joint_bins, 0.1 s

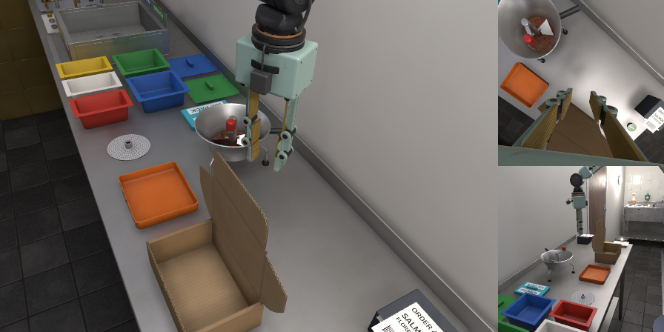R joints -12 35 91 -1 55 -19, 827 162 238, -1 -2 -100, 52 -85 1, 48. Torso joints 156. Camera 473 -367 753, 39 65 -66, 88 -47 5

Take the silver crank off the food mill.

122 131 121 128 132 124 69 128
